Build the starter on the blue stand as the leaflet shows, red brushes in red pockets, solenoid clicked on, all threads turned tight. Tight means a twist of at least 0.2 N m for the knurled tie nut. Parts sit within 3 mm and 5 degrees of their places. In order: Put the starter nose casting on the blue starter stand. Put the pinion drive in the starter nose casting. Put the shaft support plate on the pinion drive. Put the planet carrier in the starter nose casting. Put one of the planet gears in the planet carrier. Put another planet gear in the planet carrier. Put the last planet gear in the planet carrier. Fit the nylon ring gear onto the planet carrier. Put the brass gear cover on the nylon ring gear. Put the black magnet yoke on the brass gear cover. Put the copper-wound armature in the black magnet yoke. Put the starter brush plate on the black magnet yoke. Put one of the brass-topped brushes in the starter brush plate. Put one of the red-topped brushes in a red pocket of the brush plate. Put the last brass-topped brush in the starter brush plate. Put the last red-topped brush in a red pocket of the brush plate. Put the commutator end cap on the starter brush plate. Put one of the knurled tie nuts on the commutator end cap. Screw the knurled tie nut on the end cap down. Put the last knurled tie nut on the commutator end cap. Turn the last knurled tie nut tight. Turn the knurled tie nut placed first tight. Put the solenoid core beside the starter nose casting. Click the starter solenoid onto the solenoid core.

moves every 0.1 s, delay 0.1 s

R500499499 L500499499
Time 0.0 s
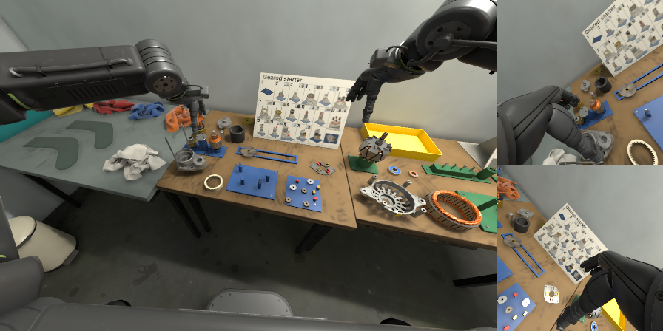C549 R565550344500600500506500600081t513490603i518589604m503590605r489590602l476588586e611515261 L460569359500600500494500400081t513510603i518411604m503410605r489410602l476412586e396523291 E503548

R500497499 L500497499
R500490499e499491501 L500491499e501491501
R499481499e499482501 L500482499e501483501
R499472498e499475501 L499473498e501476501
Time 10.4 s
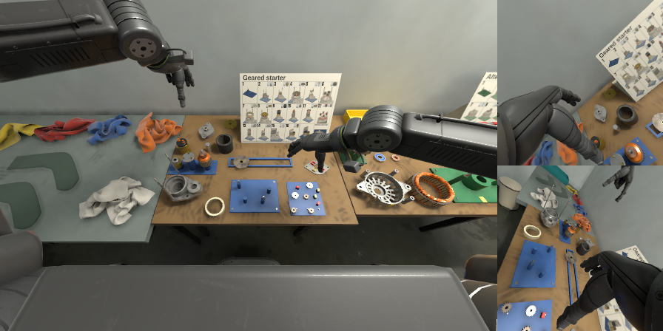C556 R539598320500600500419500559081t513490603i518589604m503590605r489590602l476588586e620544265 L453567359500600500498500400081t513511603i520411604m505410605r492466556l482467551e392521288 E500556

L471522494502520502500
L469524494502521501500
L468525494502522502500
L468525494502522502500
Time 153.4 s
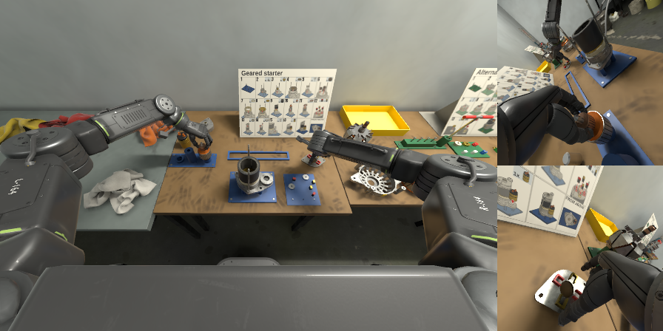C556 R573645359500600500575500567054t512494605i513585605m506536562r492534555l482533550e599571287 L451627361500600500400500501022t513481605i520446606m505446606r492466555l482467550e401562298 E500556

L500500499500500501500t502478493i498511496m500507496r500500498l500500498
Lt502471490i498513495m500509495l501500498
Lr500500498l501500498
Lt502472490i498514495m499511495r500500498l501500498
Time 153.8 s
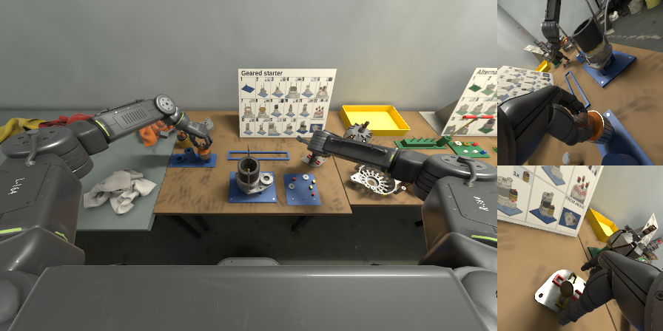C556 R573645359500600500575500567054t512494605i513585605m506536562r492534555l482533550e599571287 L451627361500600500400500501020t513479604i520447605m506447605r492466553l482467548e401562298 E500556

Li498515495r500500498
L500498499t503472490m499512495r500500498l500500498
L500497499t503471489r500500498l500500498
L500496499t503470488i497515494r500500498
L501494499t503469487i496517494m500513494r500500498l500499498
L501491498t504466485i496518493m500515493r500500498
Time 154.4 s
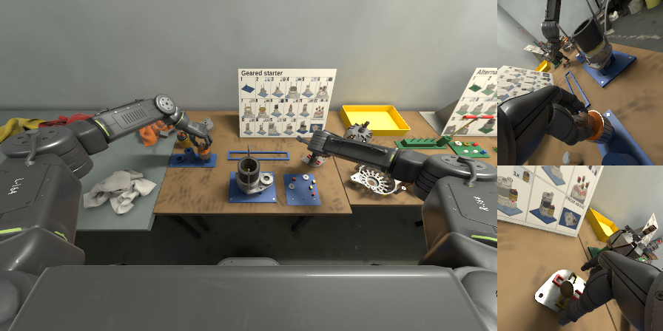C557 R573645359500600500575500567054t512494605i513585605m506536562r492534555l482533550e599571287 L451627361499600500400499501019t513479604i521447606m505447605r492466550l482467546e401562298 E500556

L500482498t504465484i496519492m500516492r500499498l500499498
L501472497e497485502
L506459493500501500500l500499499e494478500
L512448486500502500500e491475498
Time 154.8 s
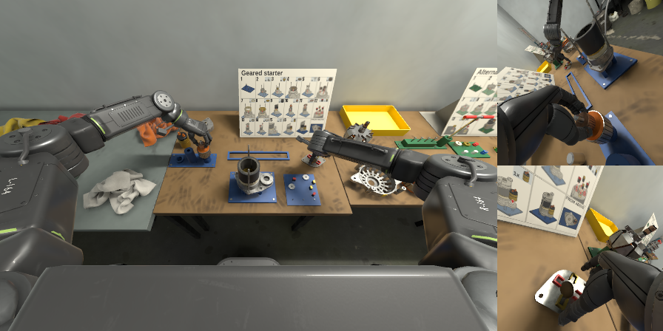C557 R573645358500600500575500567054t512494605i513585605m506536562r492534555l482533550e600571287 L451623361500600500400500501020t512478604i521447606m507446605r492465548l482466544e400559297 E500556

L522447475500504500500t506465484r500499499e489475495
L530450466500505500500e489477493
L536455461500506500500e493478496
L538456460499507499500e497481498
